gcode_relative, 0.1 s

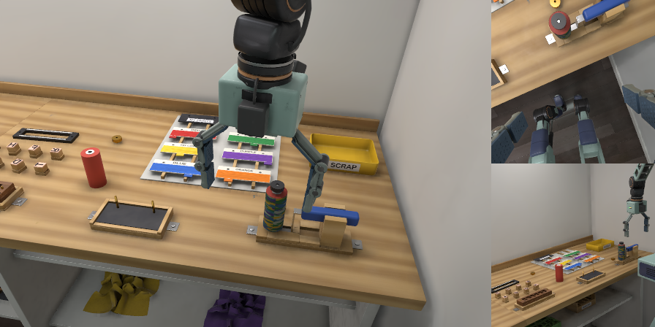R 402 -144 203, 0 0 -100, 0 -100 0, 138. Base. Camera 15 -238 541, 78 23 -58, 30 -95 4

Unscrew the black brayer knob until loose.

M100 (base) 9.4 -11.5 1.7
